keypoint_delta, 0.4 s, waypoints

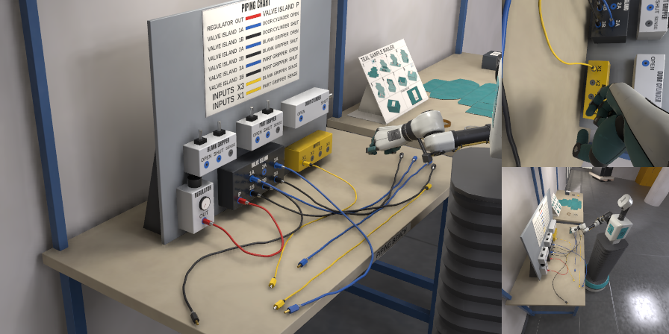R 415 866 2078, -12 69 71, -99 -2 -14, 12, tips 17 28 106, 17 66 108, 7 44 74, -10 40 66, -22 39 59. Base. Camera 963, 0 40 92, 100 1 0

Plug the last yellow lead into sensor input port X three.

R544530462584503475578504507t500500500i500500500m500500500l501500500 B500500500
